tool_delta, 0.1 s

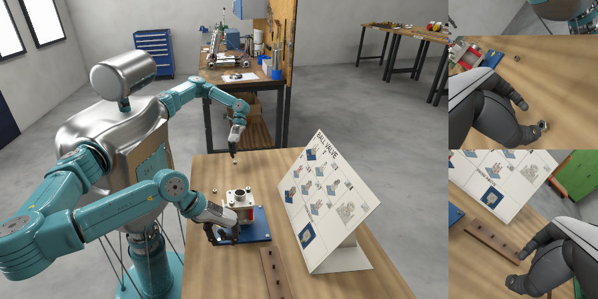R -31 552 480, 0 100 0, 100 0 -5, 16, tips 15 25 124, 15 69 125, 6 43 74. L 11 679 1120, 0 100 0, 29 0 96, 16, tips 15 -25 124, 15 -69 125, 6 -44 74. Base. Camera 740, -3 51 86, 100 5 0

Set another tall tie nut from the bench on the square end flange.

R500500500500500500501t500500500i500499500m500500500 L498500512500500500499t500500500i500501500m500500500 B500500500
